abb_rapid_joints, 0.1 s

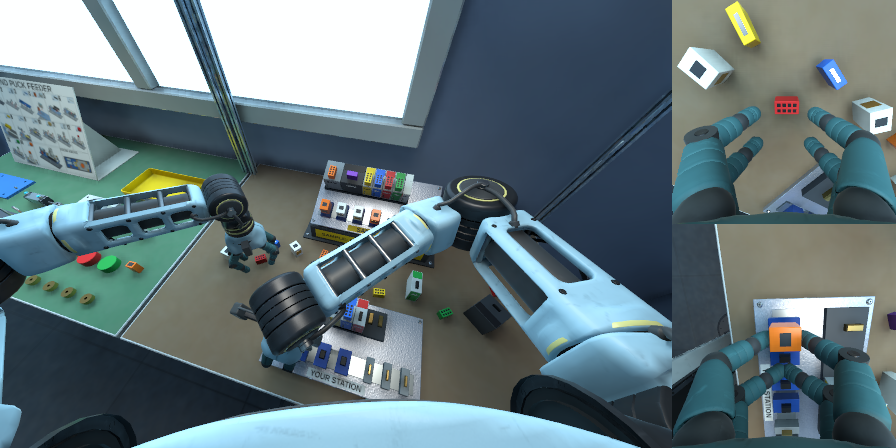R joints 79 5 -95 125 -111 85 -39, 228 81 77, 7 16 -98, 93 -36 0, 21, tips 19 -18 130, 19 20 131, -19 5 126, -19 -5 126. L joints 85 49 -99 111 -98 79 -11, 432 177 44, 0 0 -100, 29 -96 0, 46, tips 18 31 131, 19 -31 131, -19 -31 131, -19 31 131. Torso joints 661. Base. Camera 129 -3 554, 62 -5 -78, -7 -100 0
T_ROB_R: MoveAbsJ [78.9,5.4,-95.2,125.3,-110.8,85.2,-38.6], vmax, fine, tool0;
T_ROB_R: g_MoveTo 21.0;
T_ROB_R: Set_thumb [19.0,-17.7,130.3];
T_ROB_R: Set_index [18.6,19.5,131.4];
T_ROB_R: Set_middle [-18.6,4.8,125.9];
T_ROB_R: Set_ring [-18.6,-5.3,125.7];
T_ROB_L: MoveAbsJ [84.9,49.4,-99.2,110.9,-97.9,79.3,-10.6], vmax, fine, tool0;
T_ROB_L: g_MoveTo 46.1;
T_ROB_L: Set_thumb [18.2,31.3,131.4];
T_ROB_L: Set_index [18.6,-31.0,131.0];
T_ROB_L: Set_middle [-18.6,-31.1,131.0];
T_ROB_L: Set_ring [-18.6,30.6,131.1];
Set_torso [660.8];
Set_base [0.0,0.0,0.0];

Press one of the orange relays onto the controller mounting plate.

T_ROB_R: MoveAbsJ [78.2,5.5,-96.5,125.5,-112.7,83.7,-39.1], vmax, fine, tool0;
T_ROB_R: g_MoveTo 6.2;
T_ROB_R: Set_thumb [18.9,7.5,119.0];
T_ROB_R: Set_index [17.6,-20.4,106.4];
T_ROB_R: Set_middle [-18.6,-16.5,111.0];
T_ROB_R: Set_ring [-18.6,15.7,110.9];
T_ROB_L: g_MoveTo 46.7;
T_ROB_L: Set_thumb [18.2,31.9,131.3];
T_ROB_L: Set_index [18.6,-31.7,130.9];
T_ROB_L: Set_middle [-18.6,-30.3,131.2];
T_ROB_L: Set_ring [-18.6,30.8,131.2];
Set_base [0.0,0.1,0.0];
